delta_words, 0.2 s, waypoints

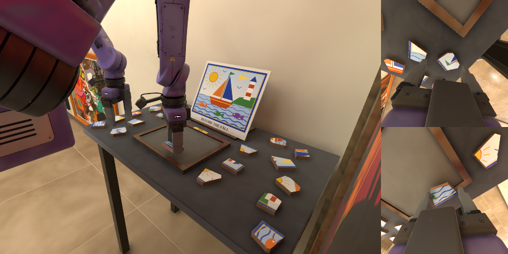R -42 320 540, 1 100 0, 29 -1 -96, 65. L -261 318 720, 0 100 0, -37 0 -93, 85. Base. Camera 1179, 1 44 90, 100 -2 0

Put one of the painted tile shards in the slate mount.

R left 8 down 7 away 15 ccw 2 close 8 L left 6 down 13 near 7 cw 4 B500500500
